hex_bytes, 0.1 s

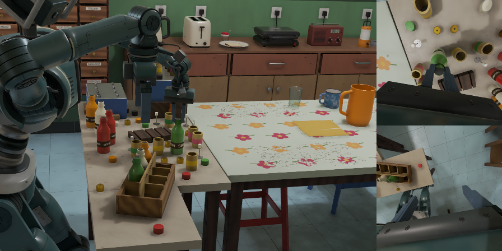R -88 410 1193, 0 100 0, 20 0 -98, 110. L -4 695 1926, -2 100 0, -99 -2 13, 23. Base. Camera 838, 2 35 94, 100 -5 0

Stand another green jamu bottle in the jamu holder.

8008008008008008000007FF7FF7A9800800800FFF800800800
